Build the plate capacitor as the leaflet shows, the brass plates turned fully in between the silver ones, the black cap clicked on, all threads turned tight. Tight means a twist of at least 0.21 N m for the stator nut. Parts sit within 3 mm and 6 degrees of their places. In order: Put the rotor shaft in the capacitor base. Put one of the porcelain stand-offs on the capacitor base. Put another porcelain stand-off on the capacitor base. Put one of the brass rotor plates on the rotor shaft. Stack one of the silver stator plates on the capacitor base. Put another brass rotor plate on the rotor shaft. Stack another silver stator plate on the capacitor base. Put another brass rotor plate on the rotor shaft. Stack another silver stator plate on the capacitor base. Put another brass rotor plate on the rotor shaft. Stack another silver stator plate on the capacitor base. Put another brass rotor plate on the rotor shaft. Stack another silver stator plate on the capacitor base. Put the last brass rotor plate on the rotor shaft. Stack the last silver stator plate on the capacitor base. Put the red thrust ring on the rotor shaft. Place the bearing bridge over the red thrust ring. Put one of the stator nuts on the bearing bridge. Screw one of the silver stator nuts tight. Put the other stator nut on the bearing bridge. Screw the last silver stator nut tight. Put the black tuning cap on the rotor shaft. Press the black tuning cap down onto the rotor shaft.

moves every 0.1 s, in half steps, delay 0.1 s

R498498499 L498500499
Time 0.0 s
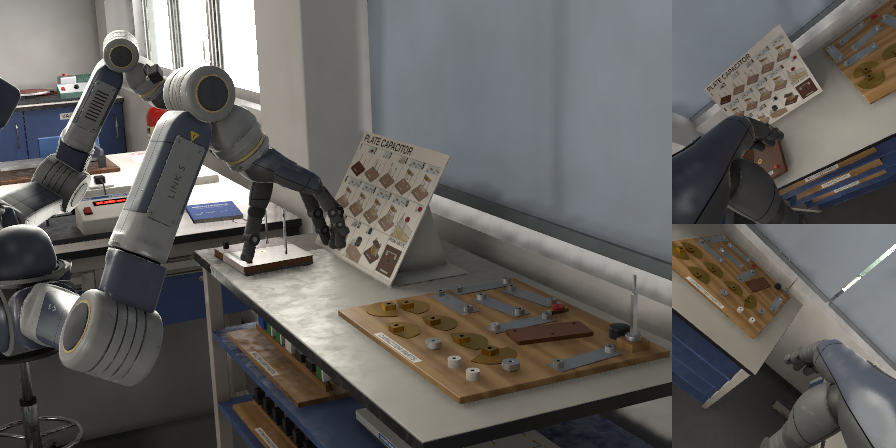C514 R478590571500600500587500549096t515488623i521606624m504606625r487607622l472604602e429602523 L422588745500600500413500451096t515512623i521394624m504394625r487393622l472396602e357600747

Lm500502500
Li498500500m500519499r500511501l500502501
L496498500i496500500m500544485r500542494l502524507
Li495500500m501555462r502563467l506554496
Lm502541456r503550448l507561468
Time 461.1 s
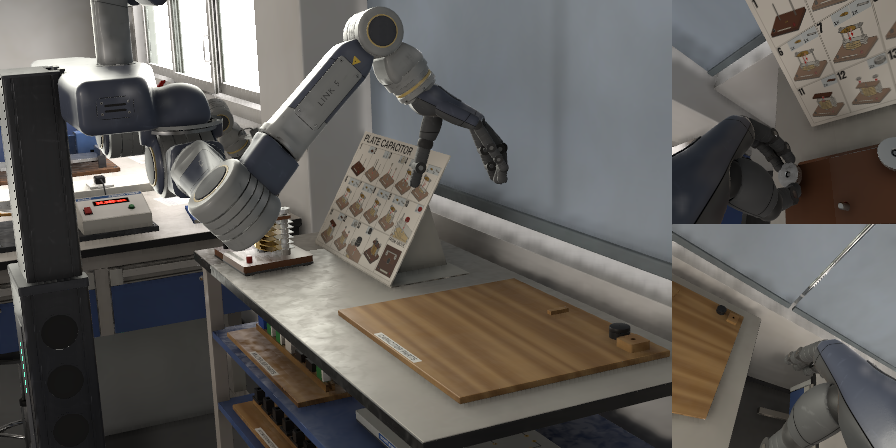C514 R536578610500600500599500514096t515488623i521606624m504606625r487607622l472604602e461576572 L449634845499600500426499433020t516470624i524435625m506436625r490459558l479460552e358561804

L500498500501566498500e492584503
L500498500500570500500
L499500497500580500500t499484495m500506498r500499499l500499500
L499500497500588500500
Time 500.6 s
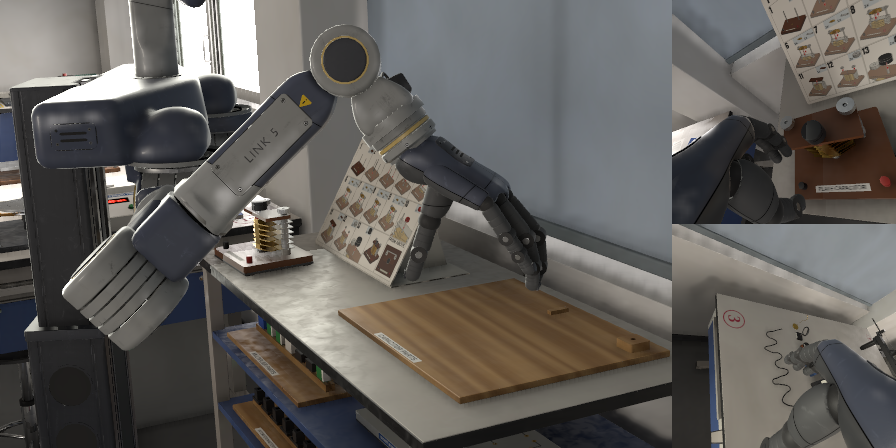C514 R527578493500600500597500475096t515488623i521606624m504606625r487607622l472604602e443576486 L429620824500600500436500423045t515483624i523424625m506423625r490460566l479461560e437591739

L503500499
L522502505
L545504513
L558506516
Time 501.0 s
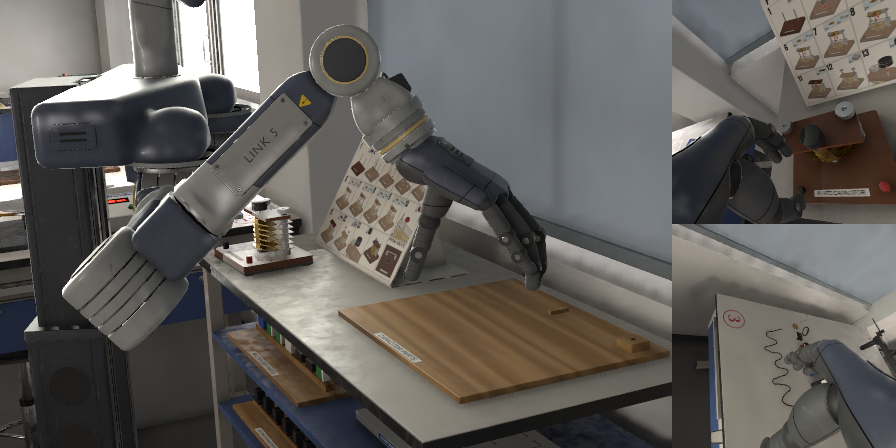C514 R527578493500600500597500475096t515488623i521606624m504606625r487607622l472604602e443576486 L432621825500600500436500423045t515483624i523424625m506423625r490460566l479461560e438591739

L560506517
L553516514
L544528510
L524542506
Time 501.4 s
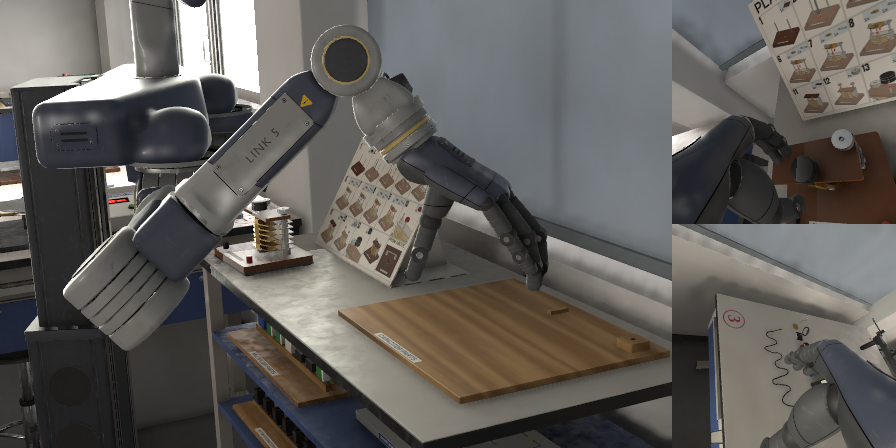C514 R527578493500600500597500476096t515488623i521606624m504606625r487607622l472604602e443576486 L445624828500600500436500423045t515483624i523424625m506423625r490460566l479461560e444591739

L506544502
L498528499
hold
L496498498
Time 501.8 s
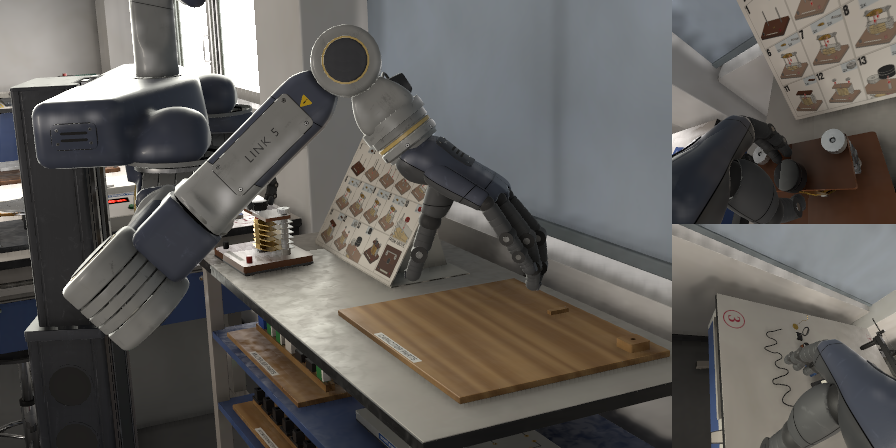C514 R527578493500600500597500476096t515488623i521606624m504606625r487607622l472604602e443576486 L447631829500600500436500423045t515483624i523424625m506423625r490460566l479461560e445595738

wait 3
L498498499
hold
hold
Lt500495500i500504500m500505500
hold
Lt500495500i500504500m500505500
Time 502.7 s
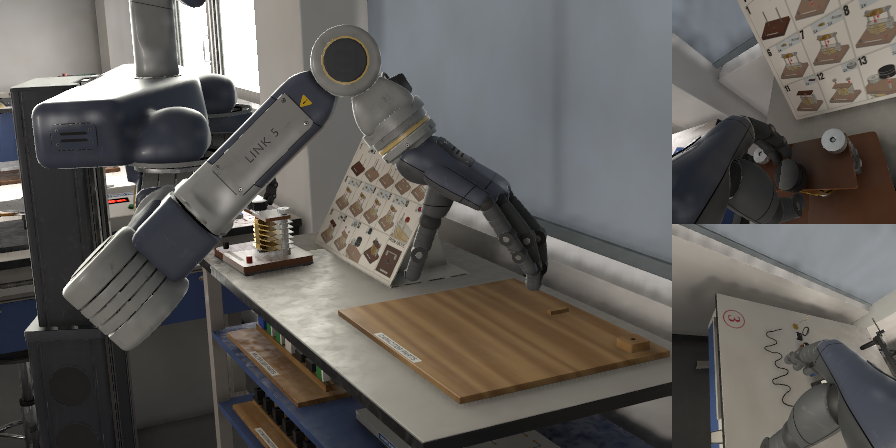C514 R527578493500600500597500475096t515488623i521606624m504606625r487607622l472604602e443576486 L447631829500600500436500423040t515481624i523426625m506425625r490460566l479461560e445595738

Lt500496500i500504500m500505500
Lt499497500i500504500m500505500
Lt499497500i500504500m500505500
Lt500499500i500499500m500501499
Lt501494499i500501500m500503499r500500499l500500499
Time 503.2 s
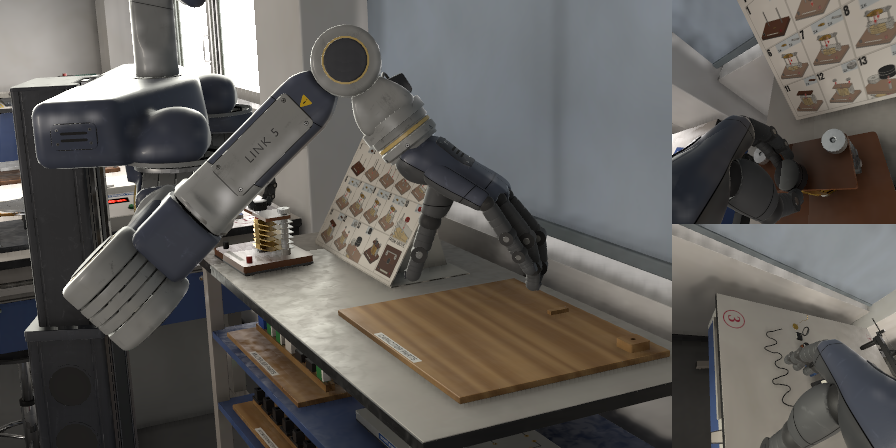C514 R527578493500600500597500475096t515488623i521606624m504606625r487607622l472604602e443576486 L447631829500600500436500423032t515477625i524430625m506431626r490460566l479461560e445595738

Lt501489497i500504499m500505498r500500497l500500497
Lt501487497i499505499m500506498
Li499506499m500508498r500500497l501500497
Lr500500497l501499498
Ll501499498
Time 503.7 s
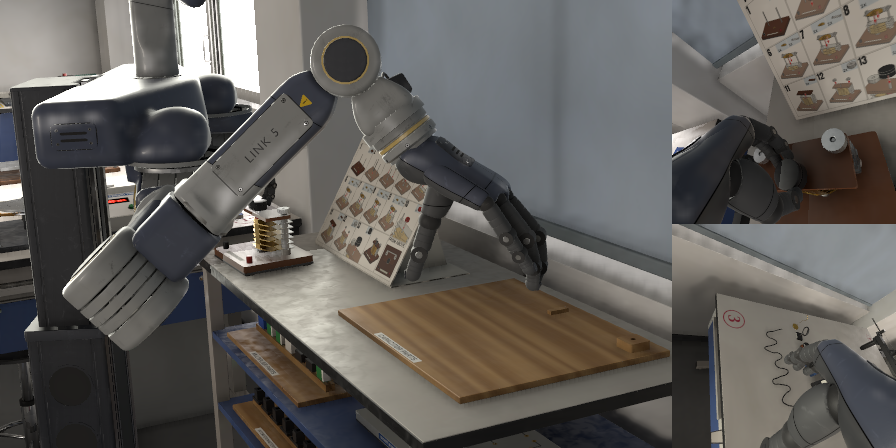C514 R527578493500600500597500476096t515488623i521606624m504606625r487607622l472604602e443576486 L447631829500600500436500423029t516475624i523431625m506431625r490460562l479461556e445595738

Lr500500497l500500498
hold
L498498499500502500500r500499497l500500498
L499498497500506500500
L499498497500508500500
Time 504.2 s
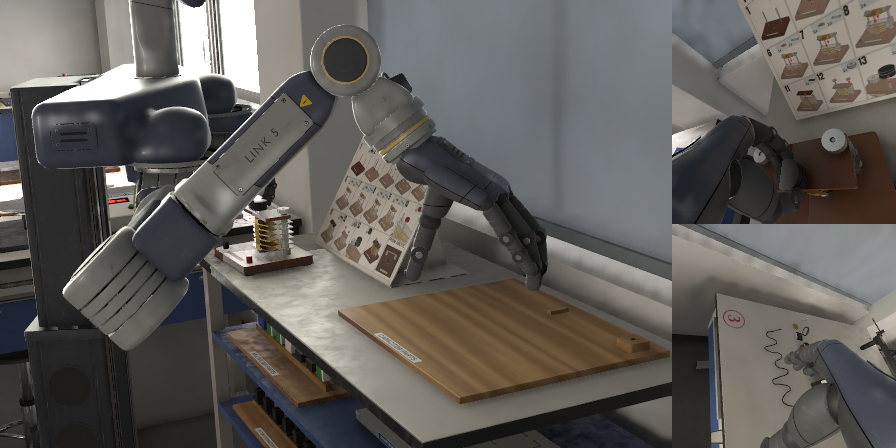C514 R527578493500600500597500476096t515488623i521606624m504606625r487607622l472604602e443576486 L447631829500600500436500423029t516476624i523431625m506432626r490460559l479460553e445595738

L498498499500510500500r500499498l500499499
L499498497500508500500
hold
L499498497r499499499l500499499
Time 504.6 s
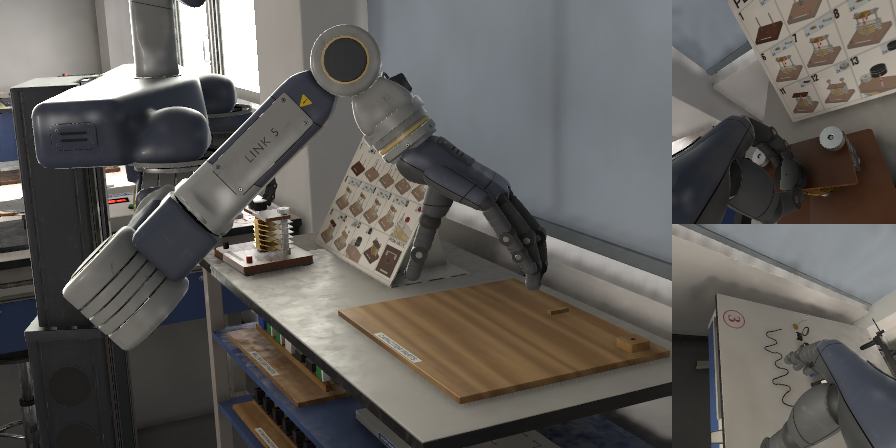C514 R527578493500600500597500476096t515488623i521606624m504606625r487607622l472604602e443576486 L447631829500600500431500427029t516476624i523431625m506432626r490459557l478459552e443592739

hold
hold
L499498497500502500500
L499498497500504500500t499488498r500499500
L499498497500506500500
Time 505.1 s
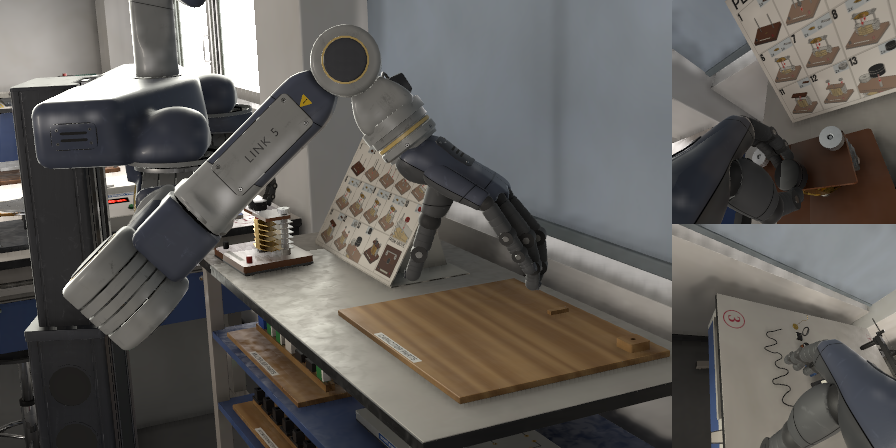C514 R527578493500600500597500476096t515488623i521606624m504606625r487607622l472604602e443576486 L447631829500600500430500428029t516476624i523431625m506432626r490458556l478458551e443592739

hold
L498498499501502498500
hold
L499498497500502500500
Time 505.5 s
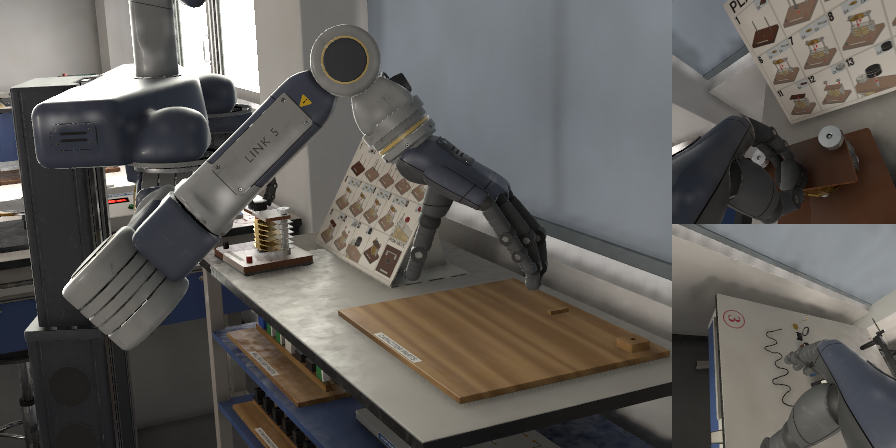C514 R527578493500600500597500476096t515488623i521606624m504606625r487607622l472604602e443576486 L447631829500600500429500430029t516476625i523431625m506432626r490457556l478458551e442591739

hold
hold
L499498497500502500500t498487497i500505499
L499498497500506500500
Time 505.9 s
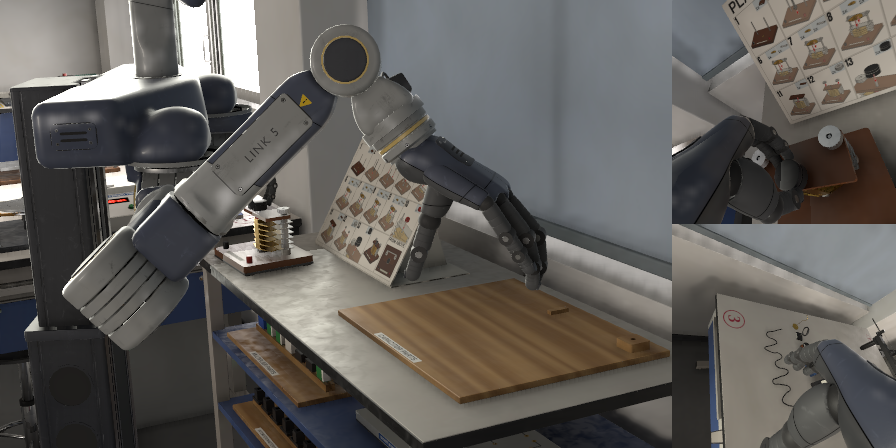C514 R527578493500600500597500476096t515488623i521606624m504606625r487607622l472604602e443576486 L447631829500600500428500430029t516476625i523431625m506432626r490457556l478458551e442590740

L498498499500508500500
L499498497500506500500
hold
L499498497
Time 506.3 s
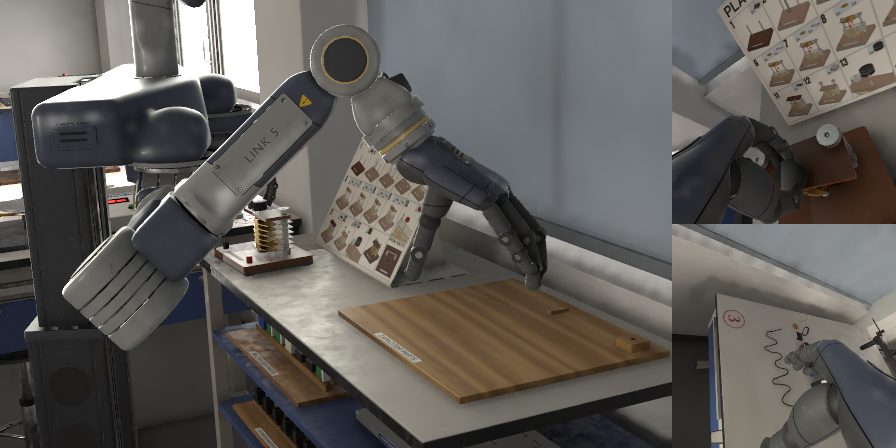C514 R527578493500600500597500475096t515488623i521606624m504606625r487607622l472604602e443576486 L447631829499600500425500433029t516476625i524431625m506432626r490457556l478458551e440588740

hold
hold
hold
hold
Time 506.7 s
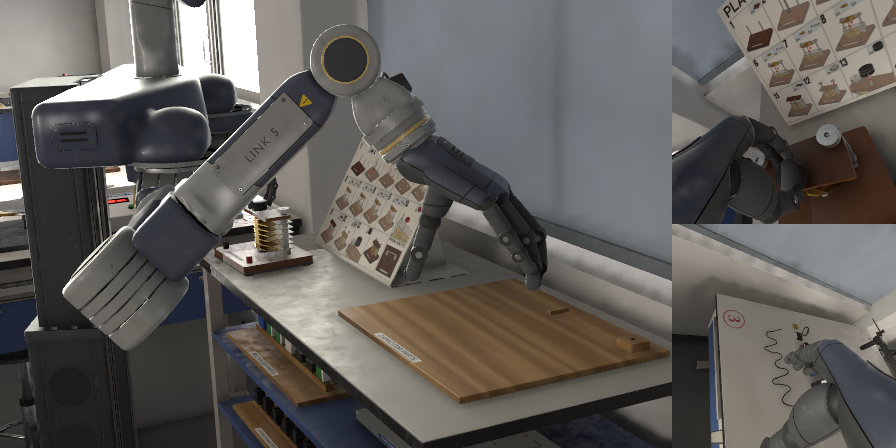C514 R527578493500600500597500475096t515488623i521606624m504606625r487607622l472604602e443576486 L447631829499600500425500433029t515476625i524431625m506432626r490457556l478458551e440588740

hold
L498498499501504498500
L499498497501508498500
L499498497500508500500
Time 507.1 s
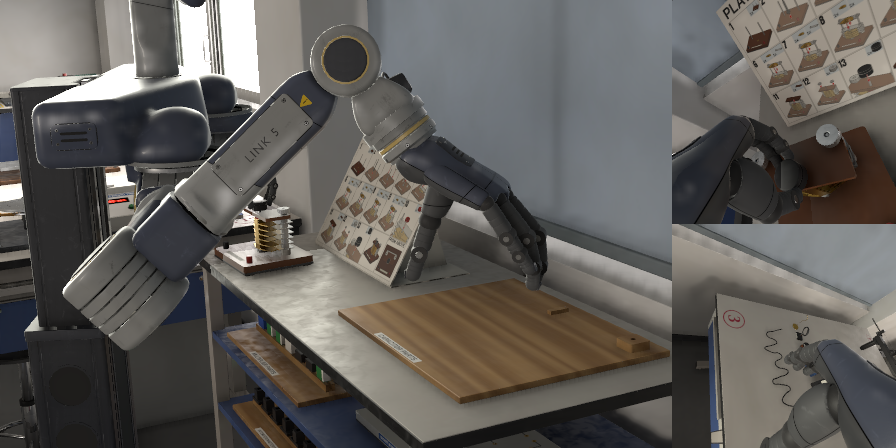C514 R527578493500600500597500476096t515488623i521606624m504606625r487607622l472604602e443576486 L447631829500600500424500435029t515476625i524431625m506432626r490457556l478458551e440587740

L498498499500506500500
L499498497500504500500
hold
hold
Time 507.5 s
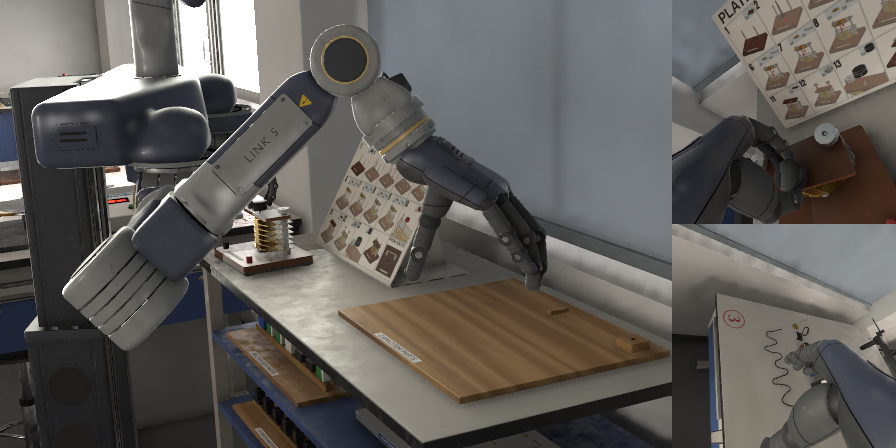C514 R527578493500600500597500475096t515488623i521606624m504606625r487607622l472604602e443576486 L447631829500600500422500438029t515476625i524431625m506431626r490457556l478458551e437583741

Lt500491498i500504499m500505498
Lt500497500i500501500m500502500
Lt500501500i500499500m500499500
Lt500502500i500498500m500498500
Lt500503500i500497500m500497500
Lt500504500i500495500m500496500
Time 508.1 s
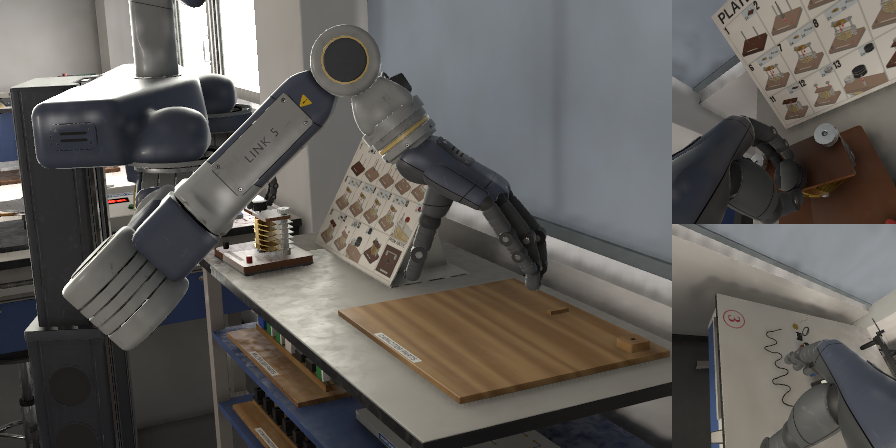C514 R527578493500600500597500475096t515488623i521606624m504606625r487607622l472604602e443576486 L447631829500600500422500438033t515477625i524430625m506430626r490457556l478458551e437583741

Lt500505500i500495500m500494500r500502504l501502502
Lr500501504l501503503
Lm500498499r500502507l501502506
hold
